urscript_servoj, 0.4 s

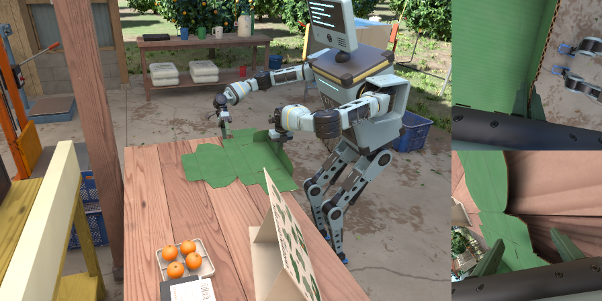R joints 97 35 -85 56 127 -66 5, 621 -190 53, -1 71 -70, 1 -70 -71, 80. L joints 111 24 -104 111 81 -72 -2, 416 48 57, 0 -9 -100, -100 -1 0, 3. Torso joints 416. Base. Camera 1030 1334 835, -22 -85 -48, -97 25 0
servoj([1.6882, 0.6143, -1.4859, 0.9814, 2.2194, -1.1470, 0.0845]) # right
rq_move(69) # right
servoj([1.9453, 0.4244, -1.8119, 1.9314, 1.4092, -1.2542, -0.0277]) # left
rq_move(249) # left
set_torso([0.416])
set_base([0.000, 0.000, 0.0000])

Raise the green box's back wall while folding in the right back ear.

servoj([1.6886, 0.5164, -1.4774, 0.9202, 2.1840, -1.1243, 0.1191]) # right
rq_move(162) # right
servoj([1.9402, 0.4501, -1.8001, 1.9434, 1.4138, -1.2310, -0.0434]) # left
rq_move(255) # left
set_base([0.000, 0.000, -0.0001])
